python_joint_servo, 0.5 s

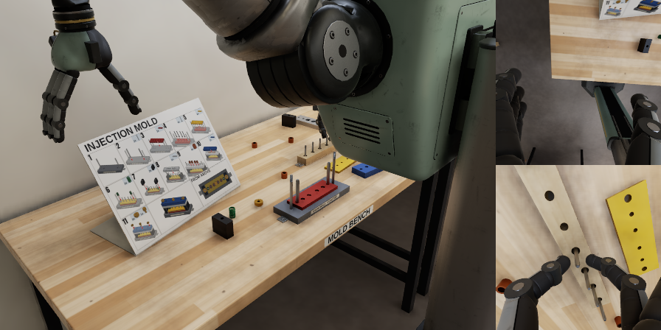R joints 83 38 -128 36 -62 31 -66, 584 -527 64, -8 3 -100, -95 30 9, 18, tips 0 -19 145, 23 103 129, 0 17 147, -23 103 129. L joints -15 136 22 119 -65 38 -126, 438 348 413, 0 0 -100, 0 -100 0, 126, tips 0 76 145, 23 -74 147, 0 -74 147, -23 -74 147. Torso joints 877. Base. Camera -246 626 655, 66 -60 -45, -69 -72 -4
right.servo_j([1.443, 0.669, -2.237, 0.636, -1.073, 0.548, -1.154])
right.gripper.move(0.018)
right.move_thumb(0.000, -0.019, 0.145)
right.move_index(0.023, 0.103, 0.129)
right.move_middle(0.000, 0.017, 0.147)
right.move_ring(-0.023, 0.103, 0.129)
left.servo_j([-0.267, 2.376, 0.388, 2.084, -1.134, 0.655, -2.204])
left.gripper.move(0.126)
left.move_thumb(0.000, 0.076, 0.145)
left.move_index(0.023, -0.074, 0.147)
left.move_middle(0.000, -0.074, 0.147)
left.move_ring(-0.023, -0.074, 0.147)
torso.move(0.877)
base.move(0.000, 0.000, 0.000)

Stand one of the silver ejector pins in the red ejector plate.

right.servo_j([1.420, 0.655, -2.242, 0.605, -1.055, 0.560, -1.153])
right.gripper.move(0.017)
right.move_index(0.023, 0.103, 0.128)
right.move_middle(0.000, 0.016, 0.146)
right.move_ring(-0.023, 0.102, 0.129)
